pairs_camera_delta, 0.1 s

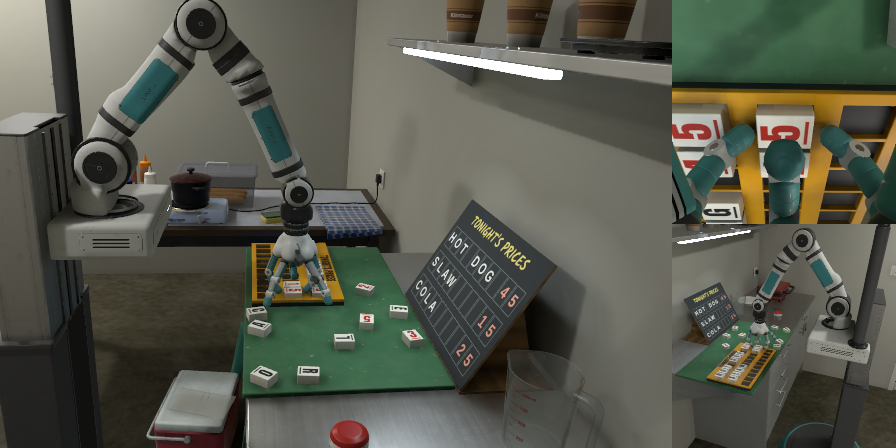R -103 160 1392, -5 95 32, -71 -26 66, 102, tips 0 -119 127, 112 -36 129, 22 30 147, 13 -17 93, -30 -10 146. Base. Camera 653, 5 -95 -32

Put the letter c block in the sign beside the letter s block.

position x=+1 y=-19 z=-7 thumb thumb_x=+0 thumb_y=+1 thumb_z=+0 index index_x=+0 index_y=+0 index_z=+0 middle middle_x=+1 middle_y=+1 middle_z=+0 ring ring_x=+0 ring_y=+1 ring_z=+0 little little_x=+0 little_y=+0 little_z=+0 | base forward=+0 left=+0 turn_left=+0.0
